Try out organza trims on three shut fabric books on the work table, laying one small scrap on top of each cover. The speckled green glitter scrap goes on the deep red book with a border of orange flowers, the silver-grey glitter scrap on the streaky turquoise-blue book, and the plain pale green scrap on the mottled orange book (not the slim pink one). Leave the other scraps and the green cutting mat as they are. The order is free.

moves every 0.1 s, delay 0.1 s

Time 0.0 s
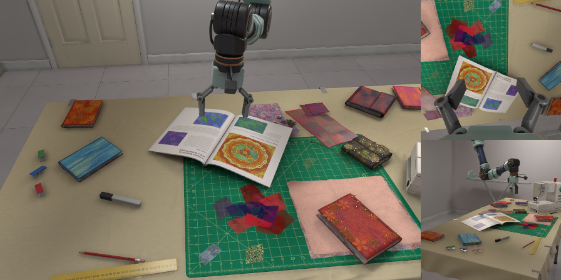C540 R508621417492599488400492496096e533590492

hold
R499500496499500500500
R498501490496500500500
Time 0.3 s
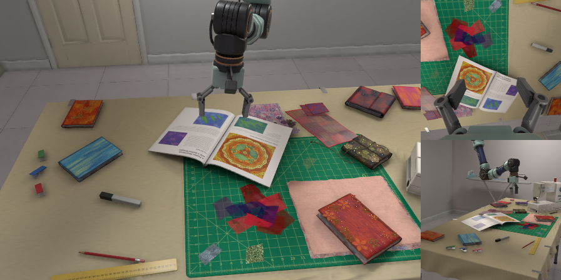C540 R508621417492599488400492496096e533590492

R497503479492500499500
R495505468487500498500
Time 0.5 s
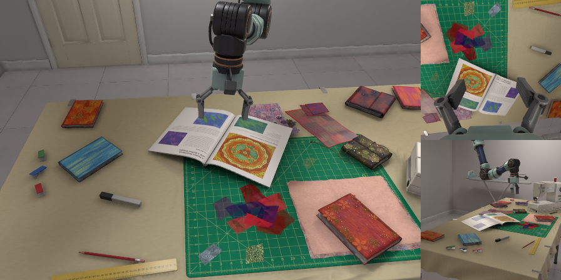C540 R507621414492599485400492496096e533590492

R493506456482500498500
R493507450480500497485
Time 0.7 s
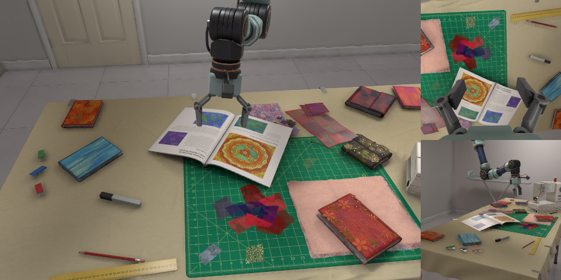C540 R506622406494597475400493497096e532589491

R493509445478500497500
R492510445477500497471
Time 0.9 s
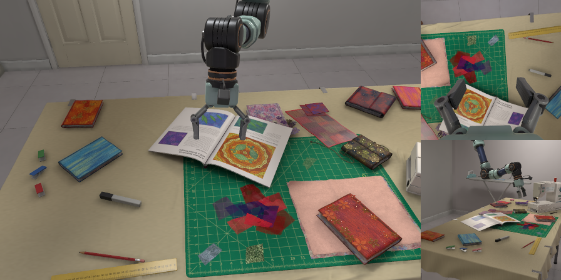C540 R504624395496592461400495498093e531588489

R492512446477500497500
R491512445477500497483
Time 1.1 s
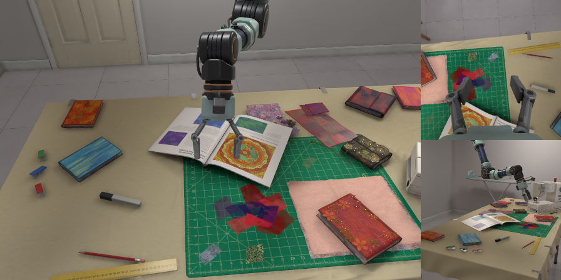C540 R503627384498585448400497499070e530587486

R492512449482500497500
R492512456490501498500
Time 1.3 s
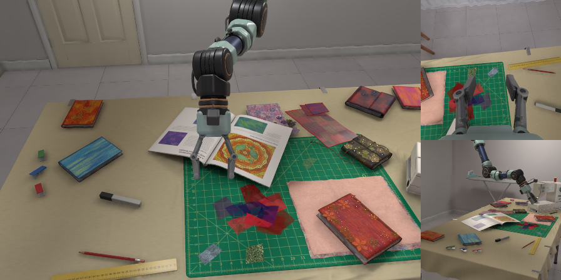C540 R501630372500577436400499499060e528585483

R494510466
R497507478499501500500
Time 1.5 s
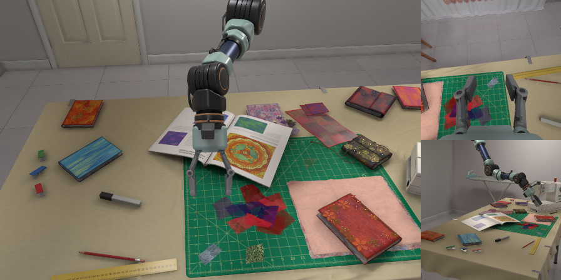C540 R499632365500574432400500499060e525580476

R499504490
hold
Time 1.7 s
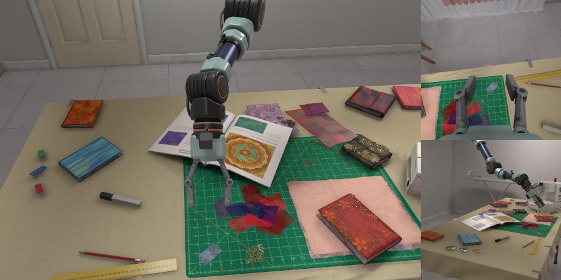C540 R498634360500573432400500500060e524576471

R500500499
hold
hold
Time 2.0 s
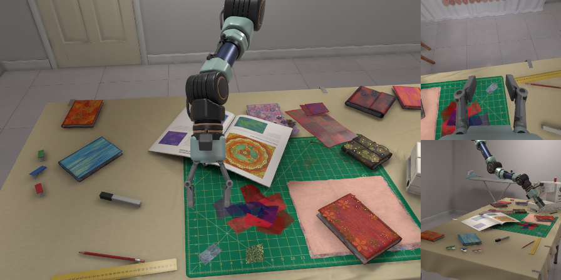C540 R498634359500573432400500500060e523575470

R500502500
R500507500e500507500
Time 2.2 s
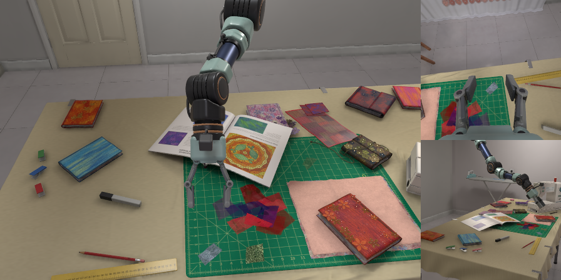C540 R498634359500573432400500500060e523575469

R500513500e500514500
R500519501e500520501
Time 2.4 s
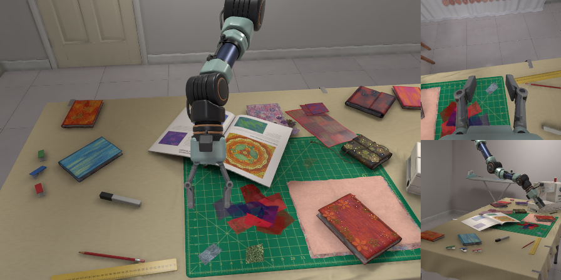C540 R498635359500573432400500500060e523575469

R500523500e500520499
R500528500e499520498
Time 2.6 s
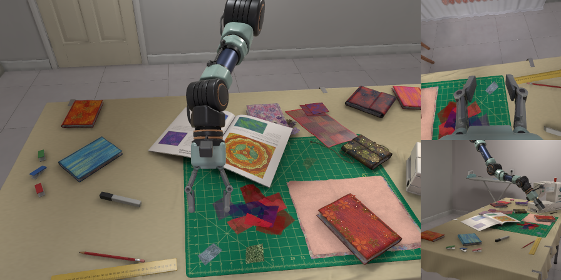C540 R498639359500573432400500500060e523579469

R500524500e500520499
R500522500e500521500
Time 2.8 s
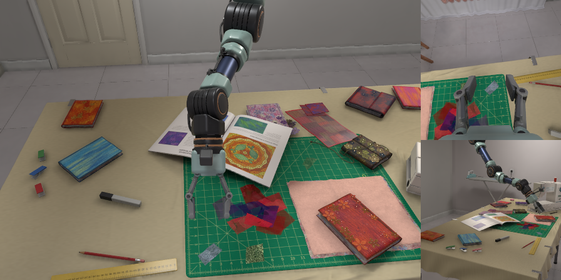C540 R498645359500573432400500500060e523583469

R500520500e500521500
R500520500e500522500
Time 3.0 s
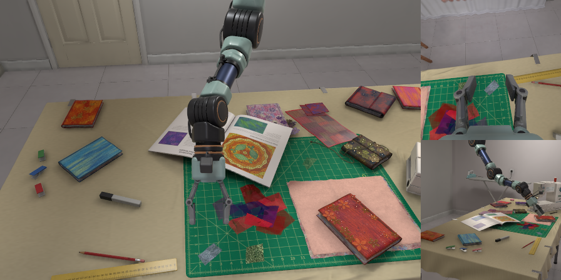C540 R498649359500573432400500500060e523588469

R500520500e500522500
R500521500e500521500
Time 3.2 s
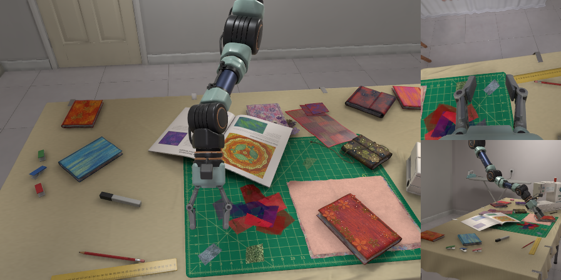C540 R498654359500573432400500500060e523592469

R500521500e500522500
R500520500e500521500
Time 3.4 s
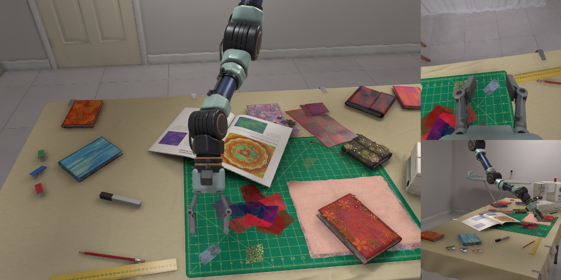C540 R498658359500573432400500500060e523597469

R500521500e500521500
R500521500e500521500
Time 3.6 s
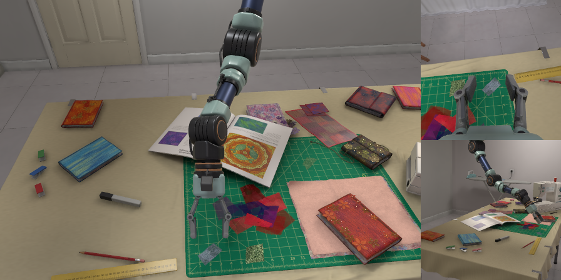C540 R498663359500573432400500500060e523602469

R500521500e500521500
R500520500e500521500
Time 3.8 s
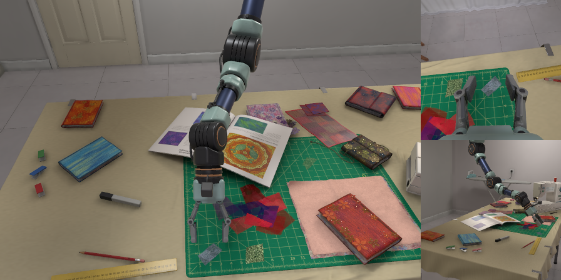C540 R498667359500573432400500500060e523606469

R500515500e501522502
R500509500e501517502
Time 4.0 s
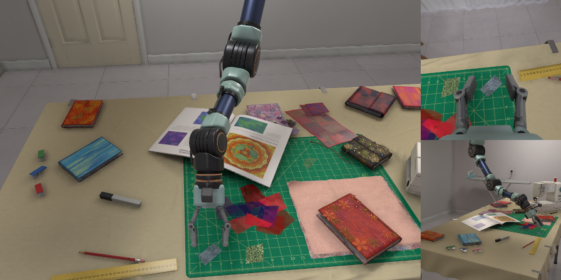C540 R498671359500573432400500500060e523610469

hold
hold
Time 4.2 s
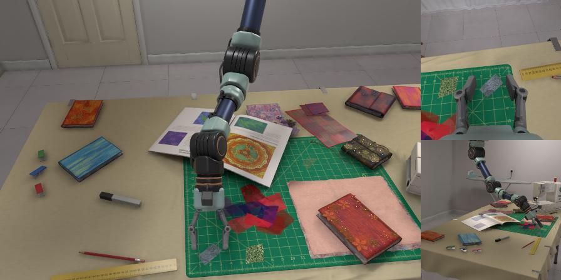C540 R498674359500573432400500500060e523615470

hold
hold
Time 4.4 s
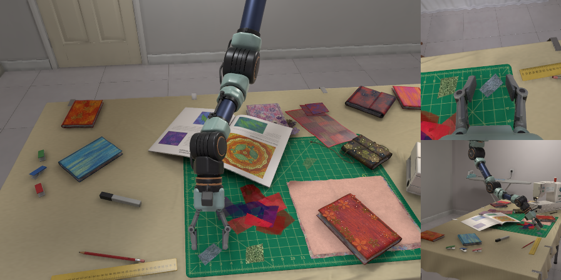C540 R498674359500573432400500500060e523615470

R500503501500500500466
R500506501
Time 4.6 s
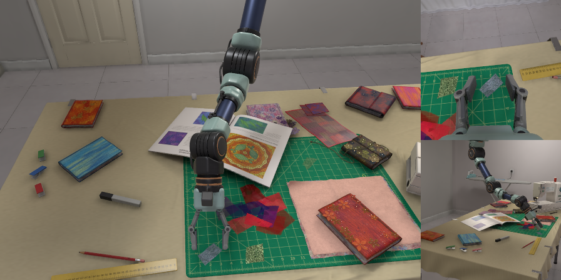C540 R498674359500573432400500500060e523615469

R500509501
R500510501
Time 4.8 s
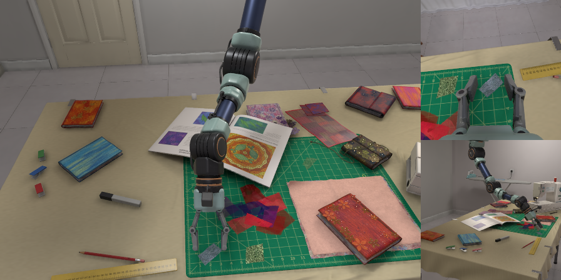C540 R498675360500573432400500500049e523615469

R500511501
R500511501
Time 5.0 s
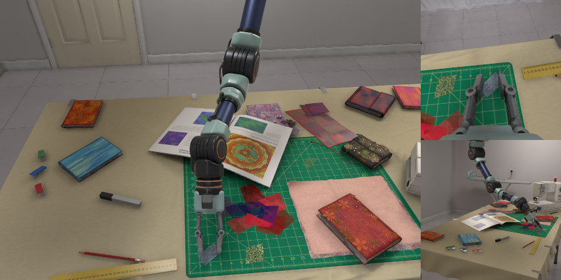C540 R498677360500573432400500500025e523614469

R500510500
R500509500500500500474
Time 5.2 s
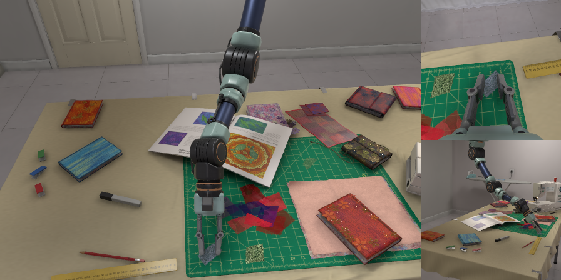C540 R498679360500573432400500500026e523613468

R500506500
R500504500
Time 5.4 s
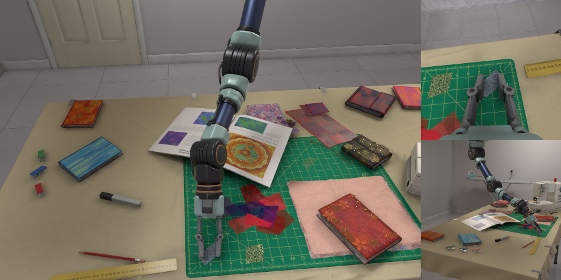C540 R498681360500573432400500500026e523612467

hold
R501504502
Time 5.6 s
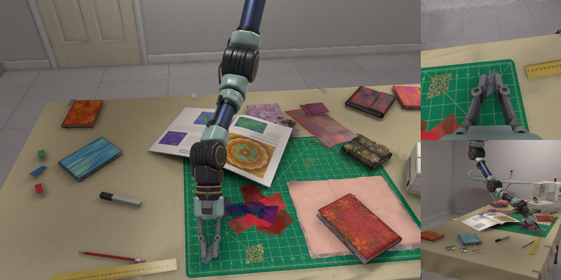C540 R498681359500573431400500500007e522612467

hold
hold
